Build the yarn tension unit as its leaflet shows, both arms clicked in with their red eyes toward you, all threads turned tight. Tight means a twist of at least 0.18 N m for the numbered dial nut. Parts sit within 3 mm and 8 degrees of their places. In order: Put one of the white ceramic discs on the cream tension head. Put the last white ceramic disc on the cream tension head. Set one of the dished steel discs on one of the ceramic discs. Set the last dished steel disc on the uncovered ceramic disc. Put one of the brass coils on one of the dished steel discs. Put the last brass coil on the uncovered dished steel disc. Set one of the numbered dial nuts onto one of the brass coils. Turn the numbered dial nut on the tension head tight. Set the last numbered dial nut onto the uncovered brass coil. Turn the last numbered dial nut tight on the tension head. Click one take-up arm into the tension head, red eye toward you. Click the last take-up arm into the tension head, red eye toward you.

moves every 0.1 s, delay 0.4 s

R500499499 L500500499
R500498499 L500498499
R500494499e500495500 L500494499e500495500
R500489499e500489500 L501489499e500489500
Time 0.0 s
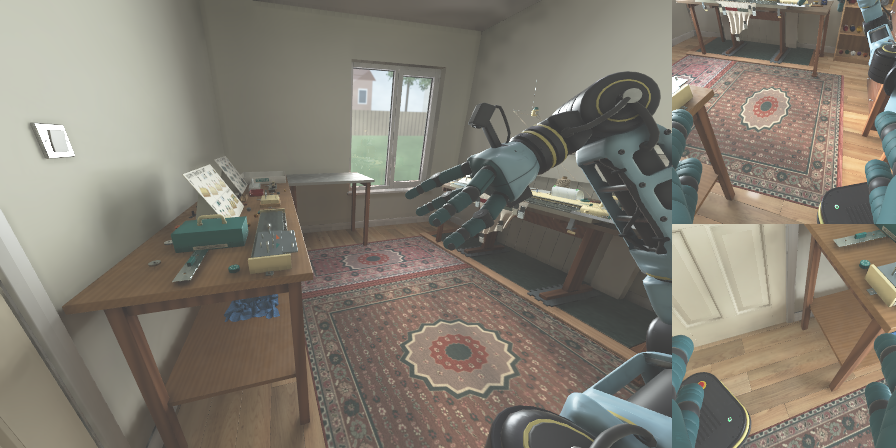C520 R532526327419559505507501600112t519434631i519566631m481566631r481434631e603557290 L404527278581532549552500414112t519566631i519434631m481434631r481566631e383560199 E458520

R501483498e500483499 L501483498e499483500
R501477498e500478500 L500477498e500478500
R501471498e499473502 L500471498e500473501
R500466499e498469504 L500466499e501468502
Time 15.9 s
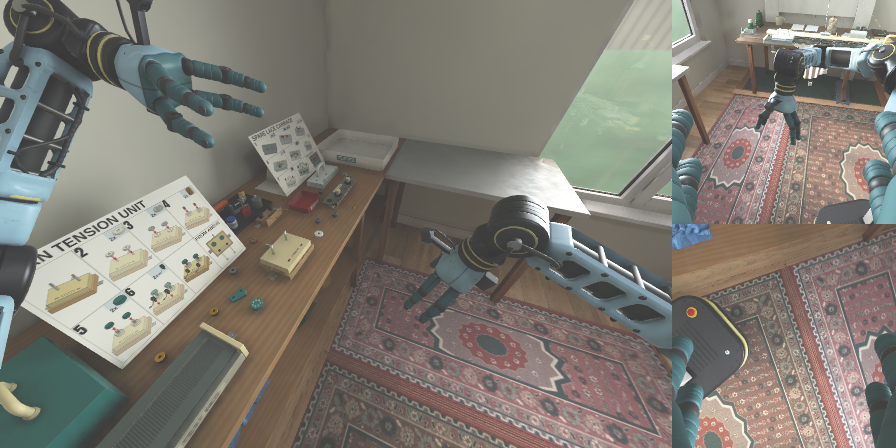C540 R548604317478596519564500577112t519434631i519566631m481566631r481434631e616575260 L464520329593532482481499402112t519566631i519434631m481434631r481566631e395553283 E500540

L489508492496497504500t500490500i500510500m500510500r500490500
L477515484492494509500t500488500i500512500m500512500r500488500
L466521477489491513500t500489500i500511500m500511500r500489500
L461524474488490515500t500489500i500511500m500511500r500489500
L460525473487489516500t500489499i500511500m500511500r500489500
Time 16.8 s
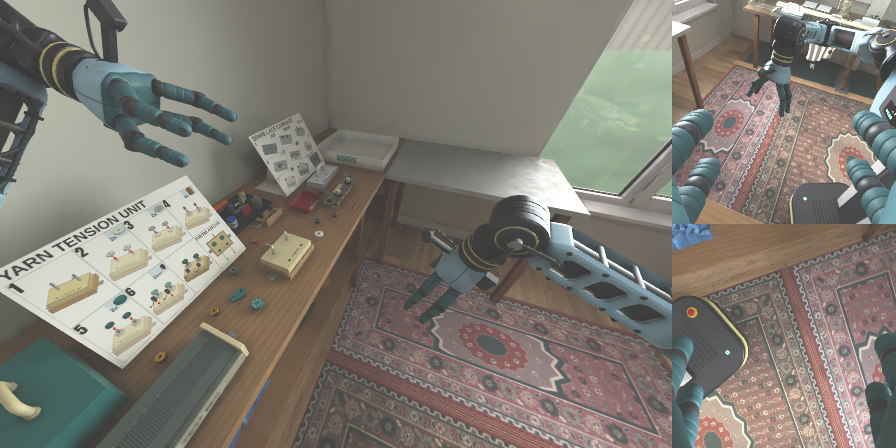C540 R548604317478596519564500577112t519434631i519566631m481566631r481434631e617575260 L449529320588547489497481402077t519546631i519452631m481452631r481548631e384555273 E500540

L460527473488486515500t500496499i500510497m500510497r500490497
L460527474489485515500t500497497i500504495m500504495r500496495
L460526474489484514500t500497498i500503498m500503498r500497498
L460526474490483514500t500489494i500514493m500514493r500486493
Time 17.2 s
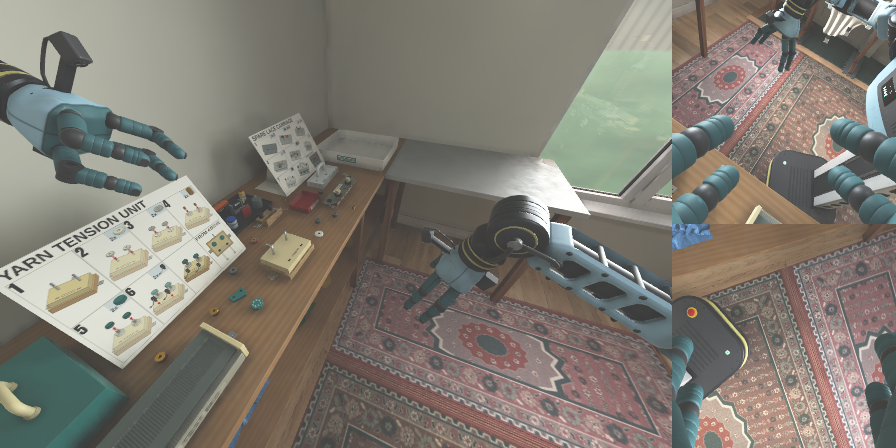C540 R548604317478596519564500577112t519434631i519566631m481566631r481434631e617575260 L435538312580560495518468407047t519531615i519468618m481468618r481532618e376555259 E500540

L461526474490483514500t500499499i500501499m500501499r500499499
L462526479491483514500t500494496i500510494m500510494r500490494
L463526486491482513500t500505500i500494498m500494498r500506498
L462526499492482513500
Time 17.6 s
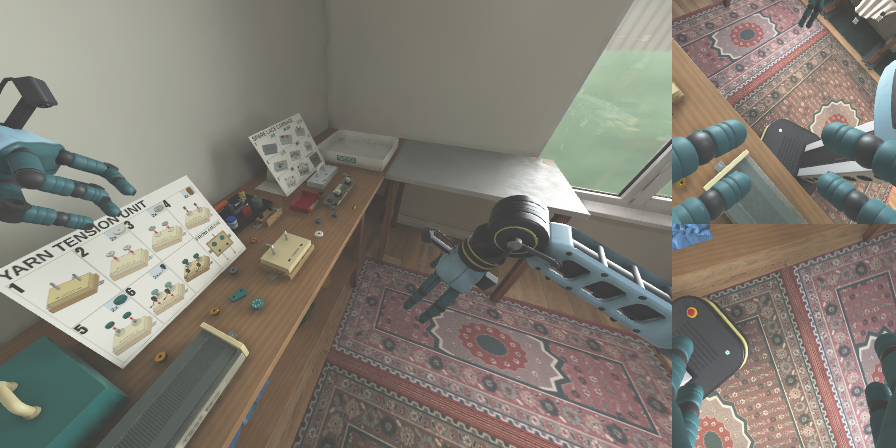C540 R548604317478596519564500577112t519434631i519566631m481566631r481434631e617575260 L422546304571570501539462416036t519526613i519474615m481474615r481526615e371554244 E500540

L461526509492481512500
L457524516493481512500t500502501
L452522516494480512500
L446519514495480512500
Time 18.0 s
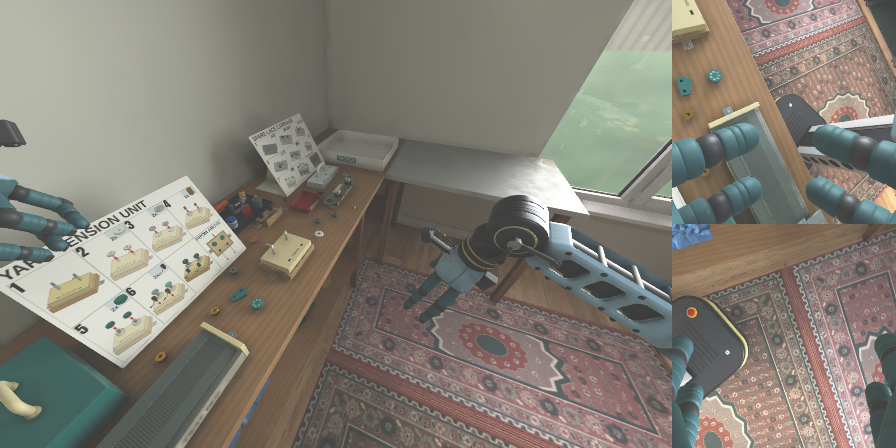C540 R548604317478596519564500577112t519434631i519566631m481566631r481434631e616575261 L409555300559581507561461431035t519526611i519475612m481475612r481525612e370553232 E500540

L441517510496479512500
L437514506497479512500
L435512502498479511500
L435510499498479511500
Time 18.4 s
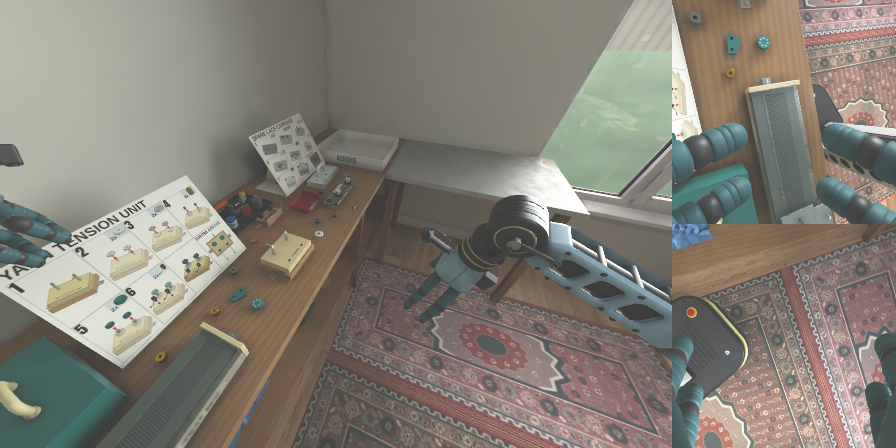C540 R548604317478596519564500577112t519434631i519566631m481566631r481434631e616575260 L392563305546588512580465450040t519528612i519472612m481472612r481528612e370553232 E500540

L435510496499479510500
L435510494499479510500
L434509491500479510500
L435509489501479510500
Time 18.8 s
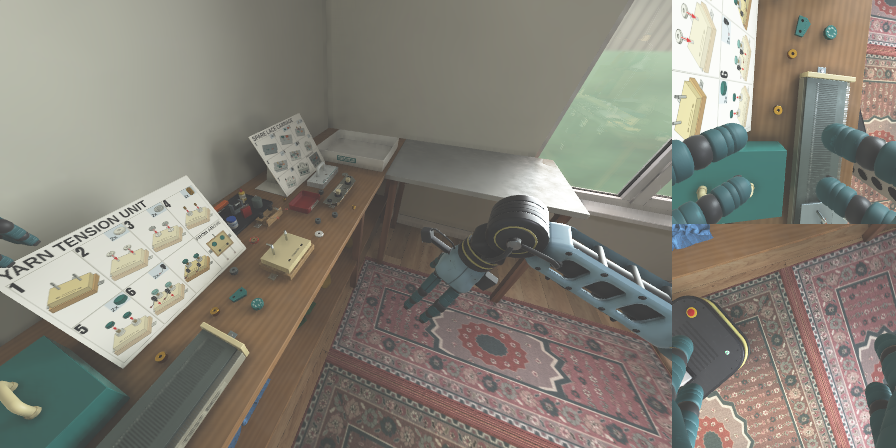C540 R548604317478596519564500577112t519434631i519566631m481566631r481434631e617575260 L367568307529594518594475476040t519528612i519472612m481472612r481528612e370552232 E500540

L436510487502478510500
L437511486502478510500
L440512487503478510500
L444514490504478510500
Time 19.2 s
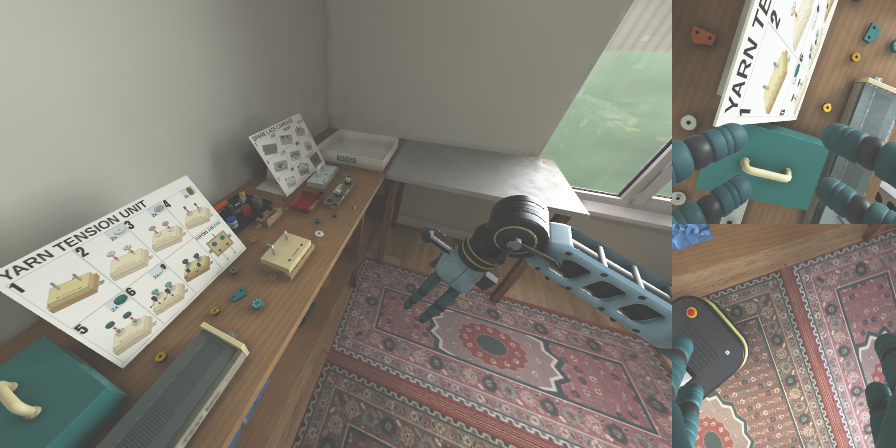C540 R548604317478596519564500577112t519434631i519566631m481566631r481434631e617575260 L343571304515596523599485501040t519528612i519472612m481472612r481528612e370552232 E500540

L450517494504478510500
L455523499504480509500
L461531502504484507500
L469544506503490505500
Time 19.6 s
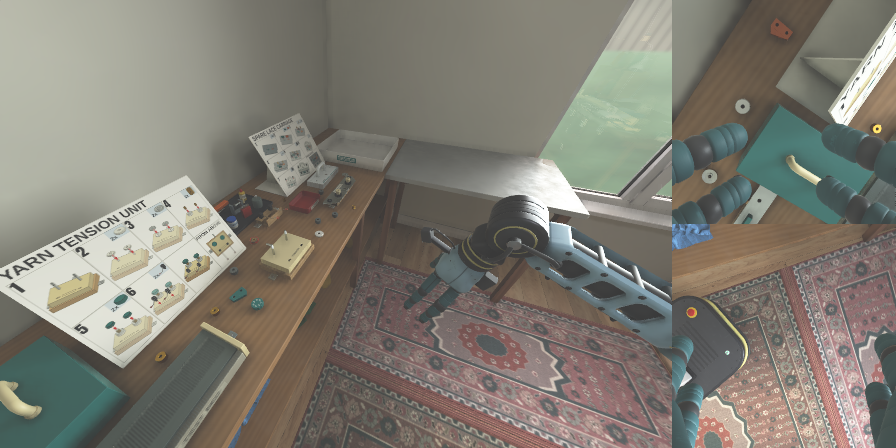C540 R548604317478596519564500577112t519434631i519566631m481566631r481434631e617575261 L324575301500596528597493523040t519528612i519472612m481472612r481528612e370552232 E500540

L478556508502495503500
L488564510
L497566510
L507566506
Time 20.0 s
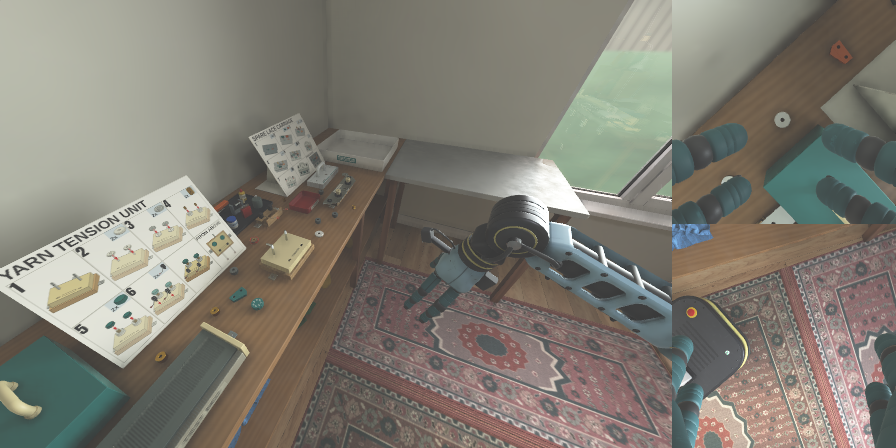C540 R548604317478596519564500577112t519434631i519566631m481566631r481434631e617575261 L309587301487595530590499543040t519528612i519472612m481472612r481528612e370553233 E500540

L514565501e499502488
L518564497e499501488
L518561498e499504494
L513554500501500500500
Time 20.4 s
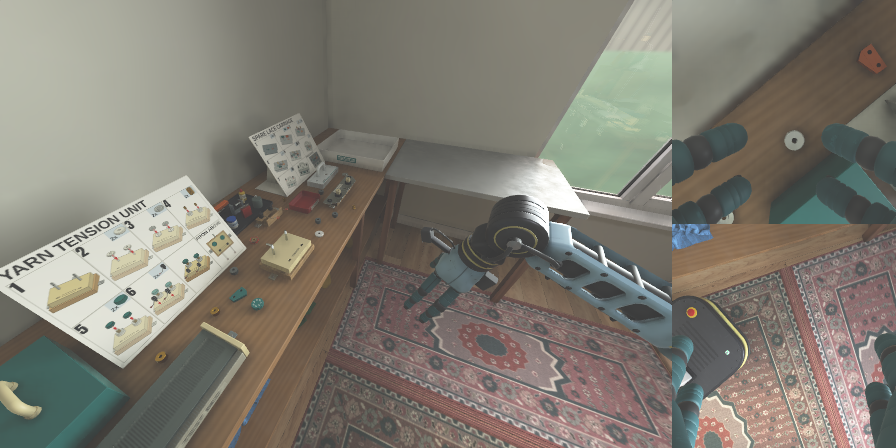C540 R548604317478596519564500577112t519434631i519566631m481566631r481434631e617575260 L307607304486594530590500543040t519528612i519472612m481472612r481528612e370556235 E500540

L508544503
L504527503
L502513501
hold
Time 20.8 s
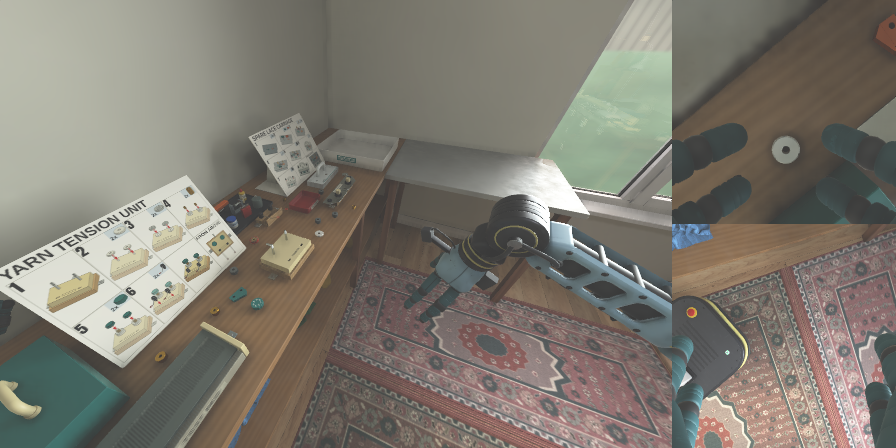C540 R548604317478596519564500577112t519434631i519566631m481566631r481434631e617575261 L312627304485594530590500544040t519528612i519472612m481472612r481528612e370557233 E500540

hold
hold
hold
hold
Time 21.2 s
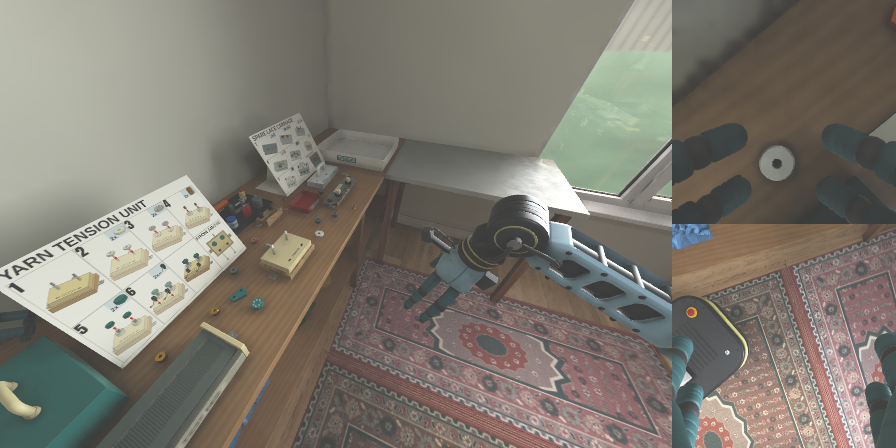C540 R548604317478596519564500577112t519434631i519566631m481566631r481434631e617575260 L313635305485594531590500544040t519528612i519472612m481472612r481528612e370559235 E500540

hold
hold
L502500499
hold
L501500499
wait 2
L499509497497494498500
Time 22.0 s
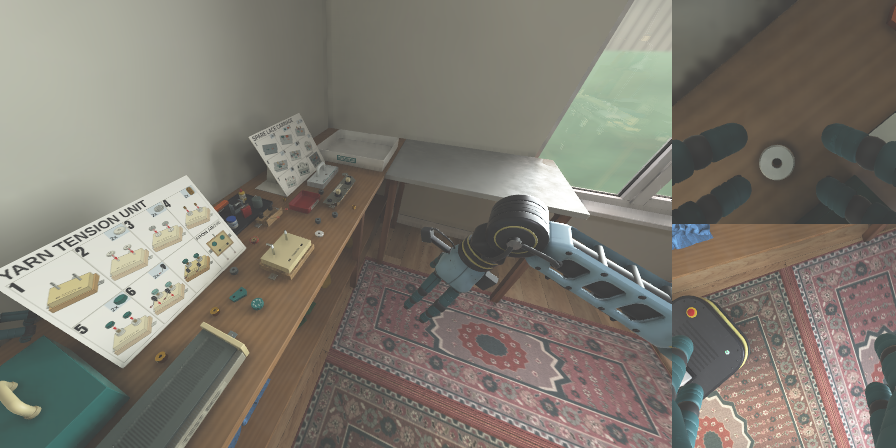C540 R548604317478596519564500577112t519434631i519566631m481566631r481434631e617575261 L313635305485594531590500544040t519528612i519472612m481472612r481528612e370559235 E500540

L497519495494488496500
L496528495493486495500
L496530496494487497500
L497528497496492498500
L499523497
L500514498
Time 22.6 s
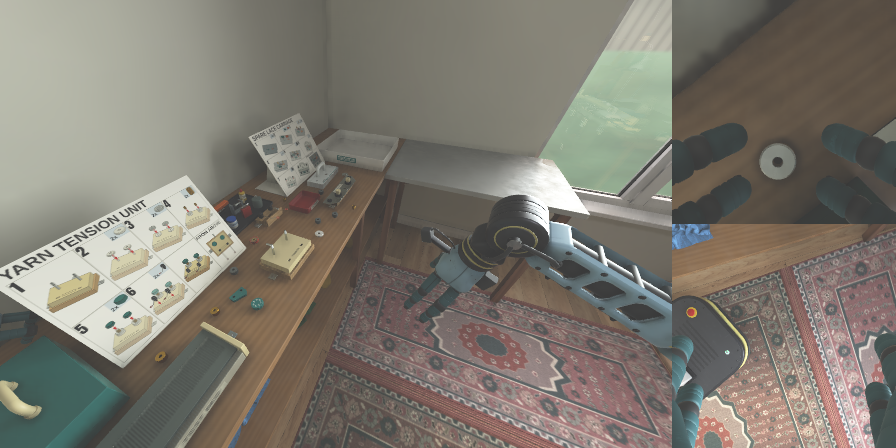C540 R548604317478596519564500577112t519434631i519566631m481566631r481434631e617575261 L312638304486596526586499551040t519528612i519472612m481472612r481528612e371562239 E500540

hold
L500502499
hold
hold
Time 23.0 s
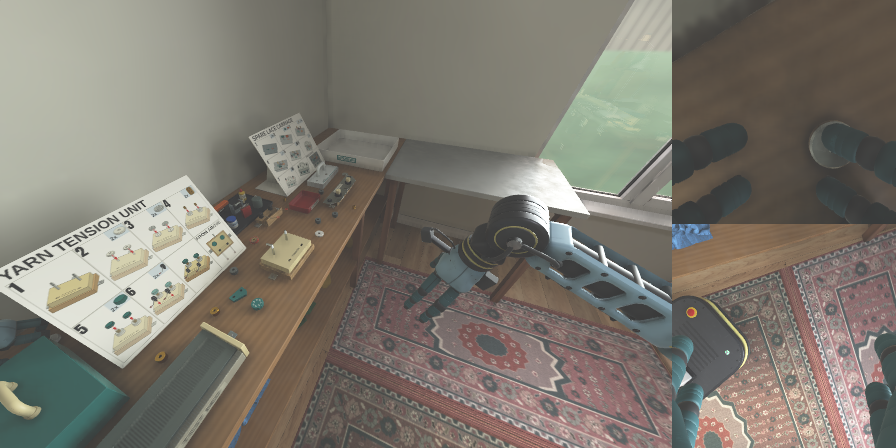C540 R548604317478596519564500577112t519434631i519566631m481566631r481434631e617575260 L311647303487597520581499558040t519528612i519472612m481472612r481528612e372567245 E500540

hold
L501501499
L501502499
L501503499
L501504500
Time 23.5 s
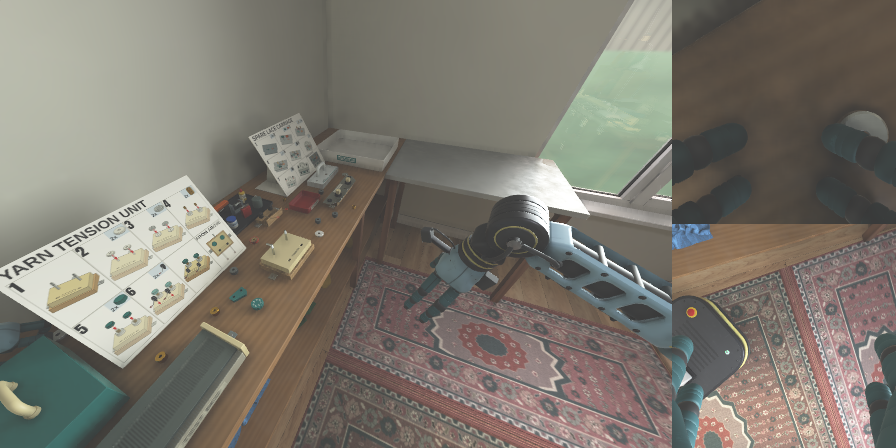C540 R548604317478596519564500577112t519434631i519566631m481566631r481434631e617575261 L311648303486597520581500558040t519528612i519472612m481472612r481528612e372568245 E500540

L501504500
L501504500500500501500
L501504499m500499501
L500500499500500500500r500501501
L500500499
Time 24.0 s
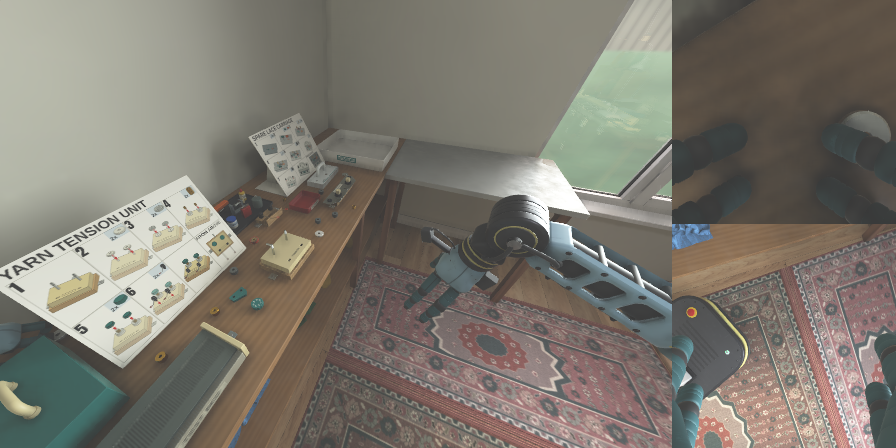C540 R548604317478596519564500577112t519434631i519566631m481566631r481434631e617575261 L311649303486597520581500558040t519528612i519472612m481472612r481528612e373568246 E500540

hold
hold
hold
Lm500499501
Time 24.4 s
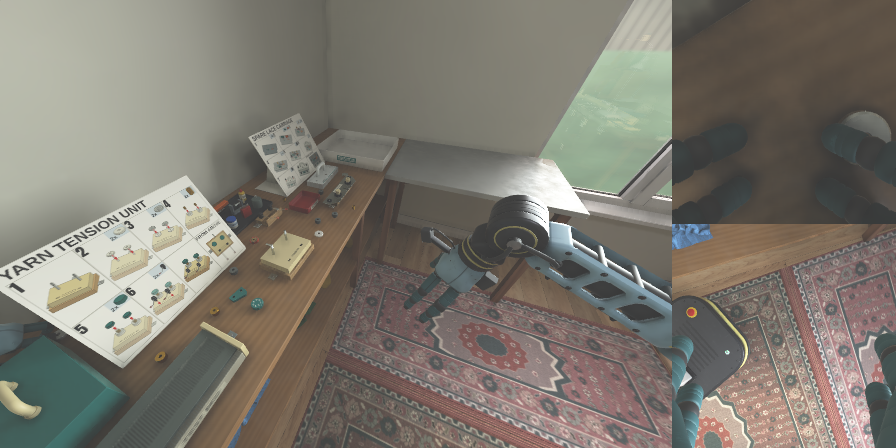C540 R548604317478596519564500577112t519434631i519566631m481566631r481434631e616575261 L311649303486597520581500558040t519528612i519472612m481472612r481528612e372568246 E500540

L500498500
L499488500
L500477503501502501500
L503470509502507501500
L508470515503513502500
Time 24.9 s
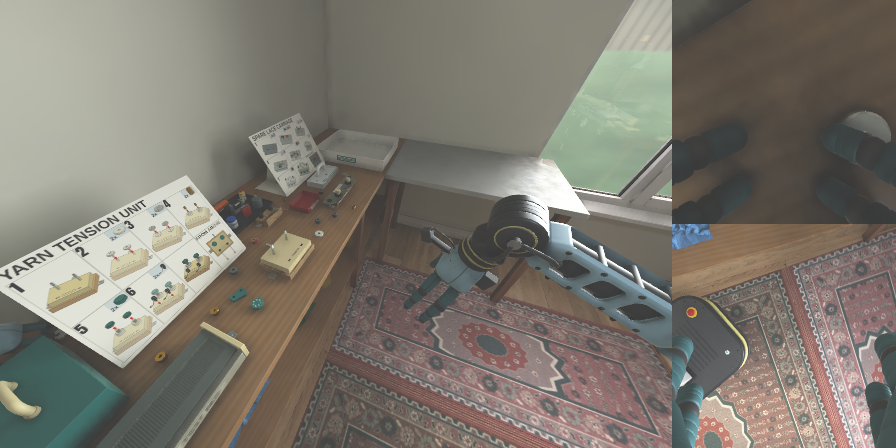C540 R548604317478596519564500577112t519434631i519566631m481566631r481434631e617575261 L311649303486597520581500558040t519528612i519472612m481472613r481528612e372568246 E500540

L512475522505518502500
L515481526506520503500m500500499
L516486527506520503500
L515490524505517503500
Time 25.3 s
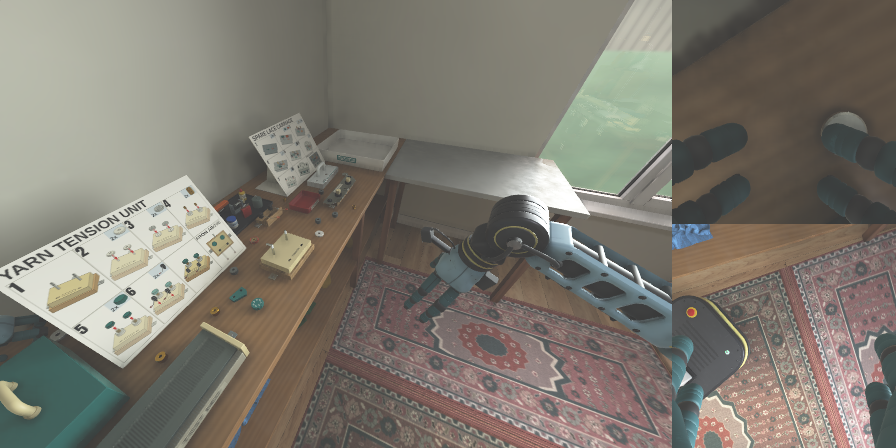C540 R548604317478596519564500577112t519434631i519566631m481566631r481434631e617575261 L312639307487596523586500550040t519528612i519472612m481471613r481528613e372564243 E500540

L510493515504511502500
hold
hold
hold
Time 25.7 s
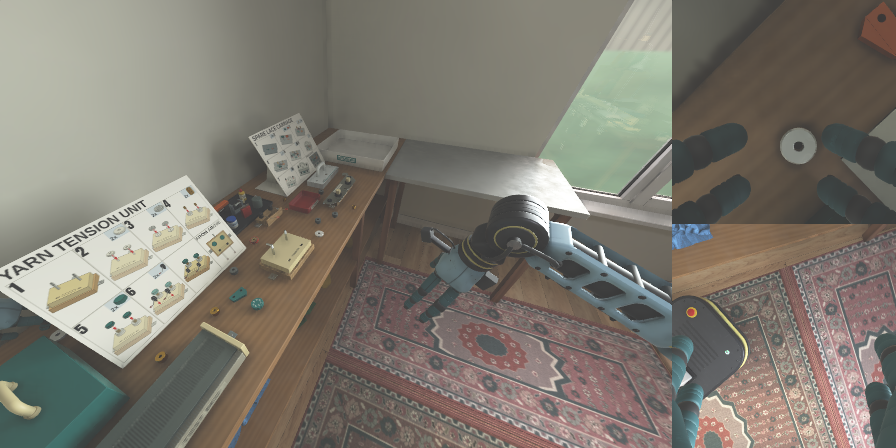C540 R548604317478596519564500577112t519434631i519566631m481566631r481434631e617575261 L317635315489594531595500532040t519528612i519472612m481472612r481528613e371563242 E500540

hold
hold
L501512499500500499500
L501523500
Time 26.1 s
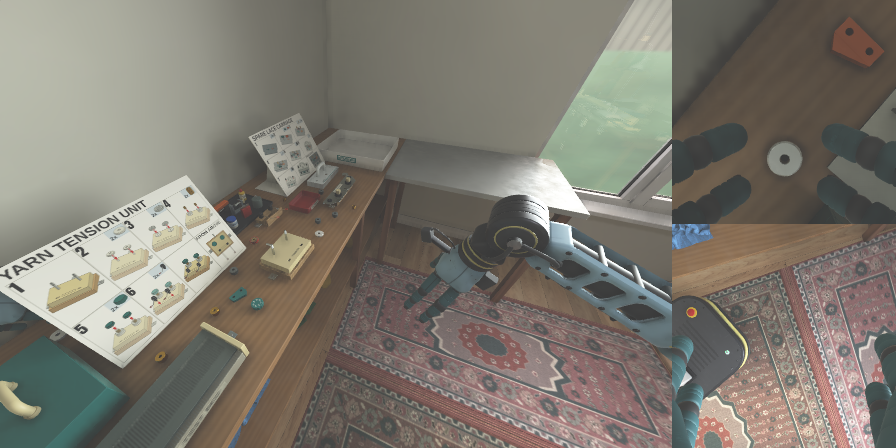C540 R548604317478596519564500577112t519434631i519566631m481566631r481434631e617575261 L318634317490594533596501528040t519528612i519472612m481472612r481528613e371563242 E500540

L501533500499501499500
L501535500
L501531499
L501523499
L501513499
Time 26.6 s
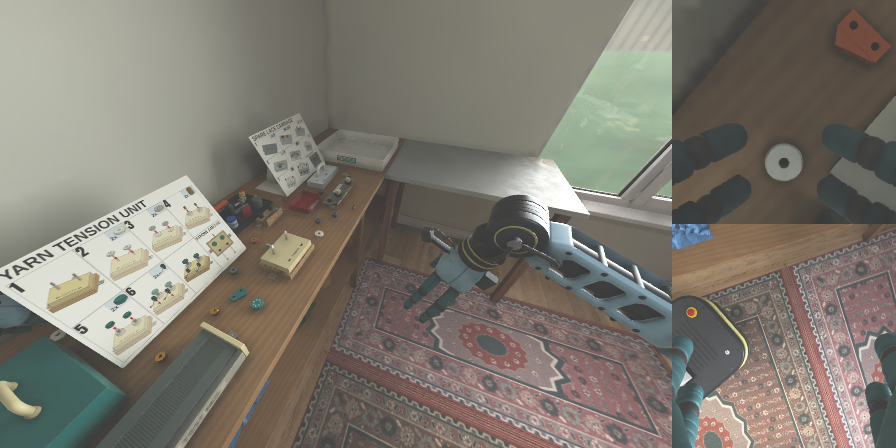C540 R548604317478596519564500577112t519434631i519566631m481566631r481434631e617575261 L318642317491594533596499527040t519528612i519472612m481472612r481528613e372566245 E500540

hold
hold
hold
hold
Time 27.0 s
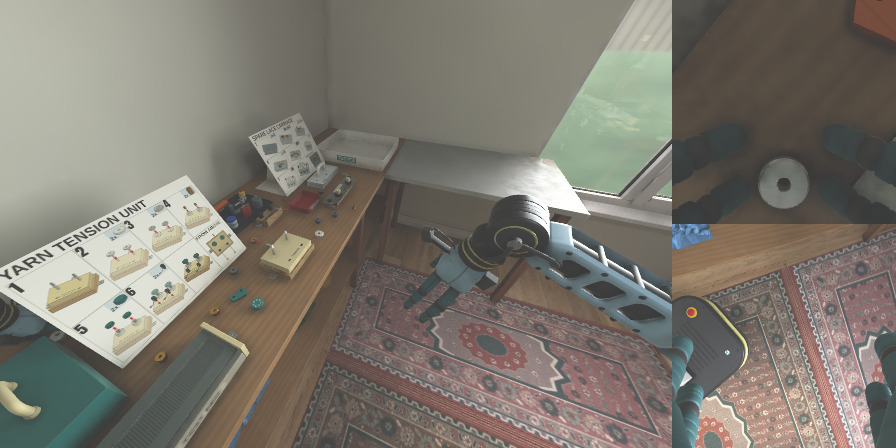C540 R548604317478596519564500577112t519434631i519566631m481566631r481434631e617575260 L318649317492594533596499527040t519528612i519472612m481472612r481528612e374570249 E500540

Lt500491497i500509497m500509497r500491497
hold
L500501499t500492497i500509497m500509497r500491497
Lt500494499i500506499m500501499r500499499
Lt500498499i500502499m500504498r500496498
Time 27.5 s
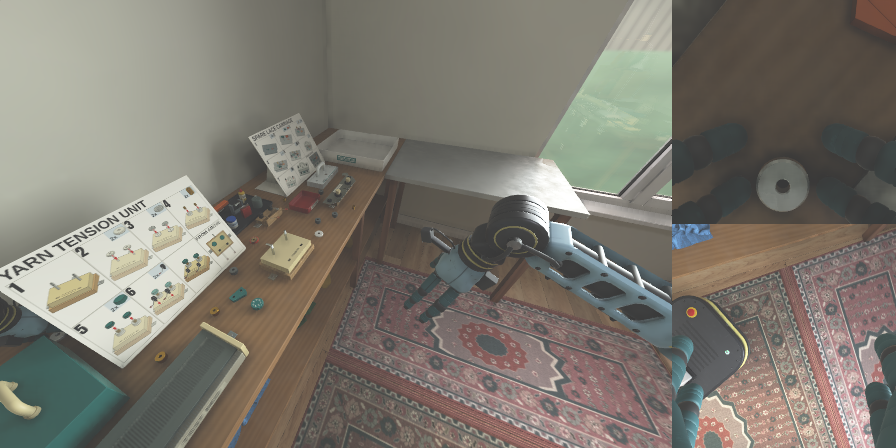C540 R548604317478596519564500577112t519434631i519566631m481566631r481434631e616575261 L318649317491594532596500527031t519523611i519476611m481476611r481524611e374570249 E500540

Lt500495496i500508495m500511493r500488493
Lt500491493i500514489m500518487r500481487
Lt500491493i500514489m500518487r500481486
Lt500495496i500507495m500514491r500486490
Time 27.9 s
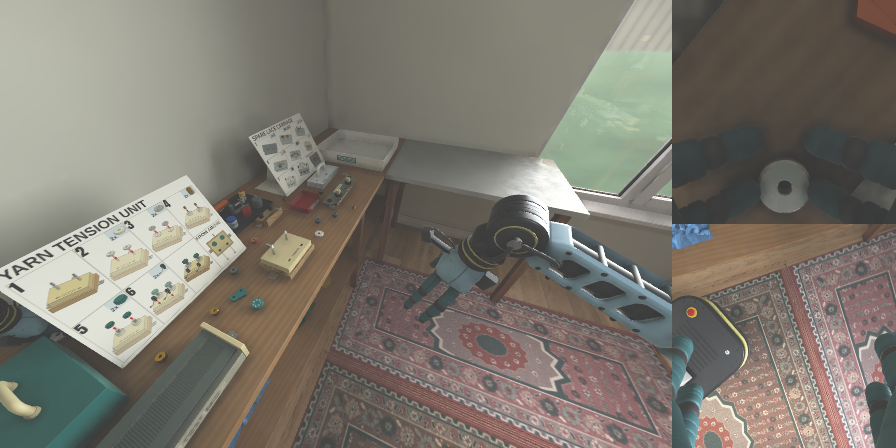C540 R548604317478596519564500577112t519434631i519566631m481566631r481434631e617575260 L318649317491594532596500527018t519517609i519483609m481478610r481522610e374570249 E500540

Lt500505504i500491509m500503502r500497502
Li500489509r500496502
Li500491507m500504502
Lm500505501r500495500
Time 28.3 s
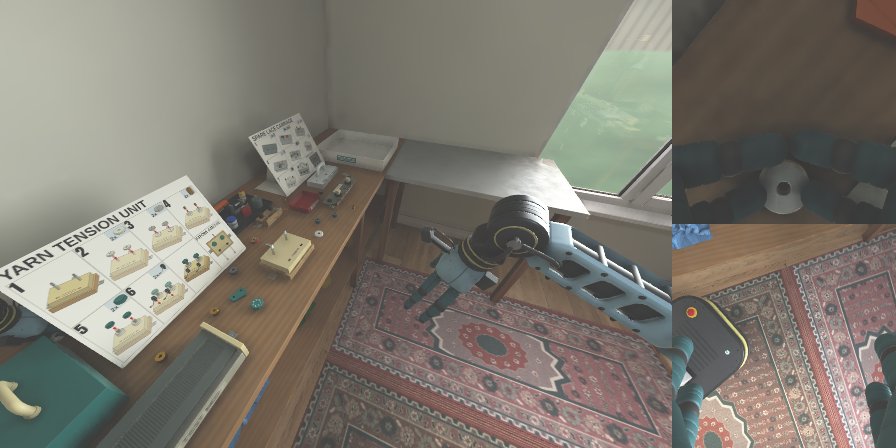C540 R548604317478596519564500577112t519434631i519566631m481566631r481434631e616575261 L318649317491594532596500527000t519510605i519495600m481482608r481518608e374570249 E500540

hold
Lm500506499r500494499
Lr500494498
L500499500m500506498r500493497
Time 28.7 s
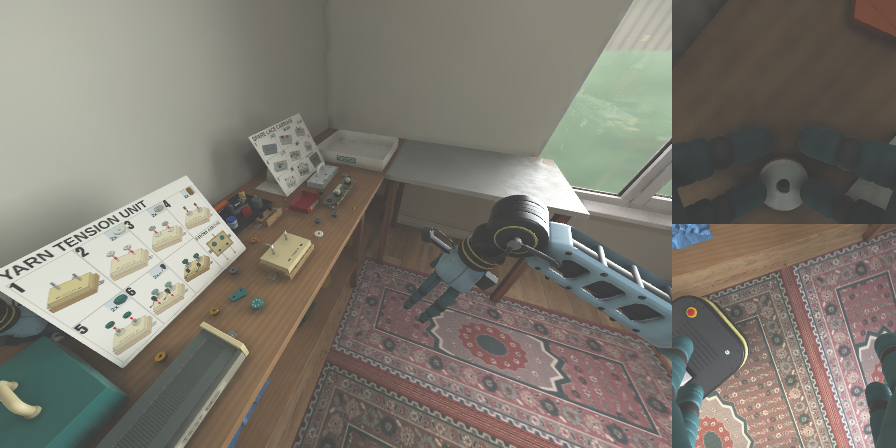C540 R548604317478596519564500577112t519434631i519566631m481566631r481434631e616575261 L317648317491594532596500527014t519515609i519485609m481482610r481518611e373570249 E500540

L500488500m500507498
L499471499r500492496
L499453496m500508496
L498441492r500492495
L496435488m500509494r500491495
L493434487m500509493r500491494
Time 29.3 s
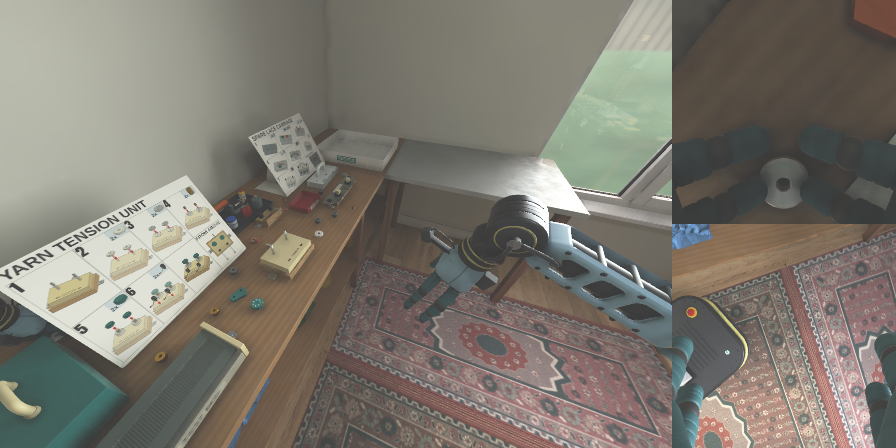C540 R548604317478596519564500577112t519434631i519566631m481566631r481434631e617575260 L318646317491594532596500527014t519515609i519485609m481482612r481518611e373568247 E500540

L491433488m500510493
L492433489m500510492r500490493
L495433489m500511492
L500433488m500511492
